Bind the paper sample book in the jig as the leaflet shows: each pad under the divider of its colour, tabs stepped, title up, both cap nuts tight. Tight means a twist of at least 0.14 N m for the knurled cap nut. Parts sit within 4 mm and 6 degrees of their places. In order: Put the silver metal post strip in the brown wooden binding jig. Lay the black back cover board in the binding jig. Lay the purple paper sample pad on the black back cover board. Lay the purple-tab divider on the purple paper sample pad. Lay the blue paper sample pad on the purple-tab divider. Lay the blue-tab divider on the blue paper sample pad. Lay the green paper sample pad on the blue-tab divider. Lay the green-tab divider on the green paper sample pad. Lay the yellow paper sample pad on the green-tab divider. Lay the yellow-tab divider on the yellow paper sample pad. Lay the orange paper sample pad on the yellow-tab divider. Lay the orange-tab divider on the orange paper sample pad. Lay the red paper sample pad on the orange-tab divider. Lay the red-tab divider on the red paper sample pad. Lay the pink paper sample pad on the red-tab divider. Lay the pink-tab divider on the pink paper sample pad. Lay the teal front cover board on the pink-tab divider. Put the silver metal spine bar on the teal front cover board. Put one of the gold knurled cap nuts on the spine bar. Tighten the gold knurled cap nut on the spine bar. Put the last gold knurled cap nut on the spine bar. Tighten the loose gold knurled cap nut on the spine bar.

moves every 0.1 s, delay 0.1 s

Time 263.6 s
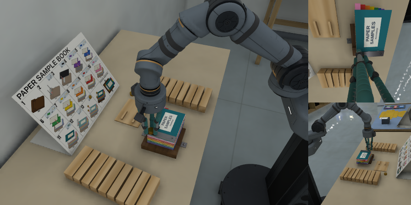C546 R497684395501600501597499525023e541572394

R500500501500554501500
R500500501500554501500
R500500500501554501500
R500500500501554501500
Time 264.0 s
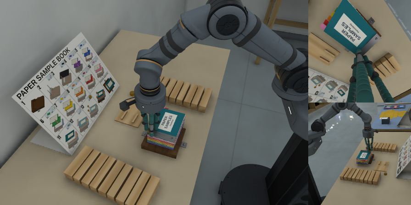C546 R497684395501600500585499447023e542573393

R500500500501553501500
R500500501500550501510
R500500501500531501500
R499500501501507501500
